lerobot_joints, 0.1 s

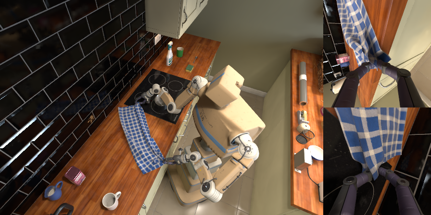R joints 35 -1 85 94 -66 -77 -11, 443 -555 941, 73 -13 -67, 66 -12 74, 0, tips 0 -6 145, 0 9 147. L joints 59 21 -125 113 49 -67 57, 395 46 925, 74 -35 -57, -52 24 -82, 0, tips 0 5 145, 0 -7 147. Torso joints 591. Camera 625 515 2165, -24 -60 -77, -94 34 3
{"right_j1.pos": 34.8, "right_j2.pos": -1.2, "right_j3.pos": 84.8, "right_j4.pos": 94.3, "right_j5.pos": -65.7, "right_j6.pos": -76.5, "right_j7.pos": -10.8, "right_grip.pos": 0, "right_thumb_x.pos": 0.0, "right_thumb_y.pos": -6.4, "right_thumb_z.pos": 144.8, "right_index_x.pos": 0.0, "right_index_y.pos": 8.7, "right_index_z.pos": 147.3, "left_j1.pos": 59.0, "left_j2.pos": 21.0, "left_j3.pos": -124.5, "left_j4.pos": 113.5, "left_j5.pos": 48.9, "left_j6.pos": -67.4, "left_j7.pos": 57.3, "left_grip.pos": 0, "left_thumb_x.pos": 0.0, "left_thumb_y.pos": 5.4, "left_thumb_z.pos": 144.5, "left_index_x.pos": 0.0, "left_index_y.pos": -6.7, "left_index_z.pos": 146.6, "t1.pos": 590.7}

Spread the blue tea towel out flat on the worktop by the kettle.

{"right_j1.pos": 34.8, "right_j2.pos": -1.2, "right_j3.pos": 84.7, "right_j4.pos": 94.3, "right_j5.pos": -65.7, "right_j6.pos": -76.6, "right_j7.pos": -10.8, "right_grip.pos": 13, "right_thumb_x.pos": 0.0, "right_thumb_y.pos": -18.2, "right_thumb_z.pos": 146.0, "right_index_x.pos": 0.0, "right_index_y.pos": 16.5, "right_index_z.pos": 146.7, "left_j1.pos": 59.0, "left_j2.pos": 21.0, "left_j3.pos": -124.5, "left_j4.pos": 113.5, "left_j5.pos": 48.9, "left_j6.pos": -67.4, "left_j7.pos": 57.2, "left_grip.pos": 13, "left_thumb_x.pos": 0.0, "left_thumb_y.pos": 17.9, "left_thumb_z.pos": 146.2, "left_index_x.pos": 0.0, "left_index_y.pos": -17.0, "left_index_z.pos": 146.1, "t1.pos": 590.7}
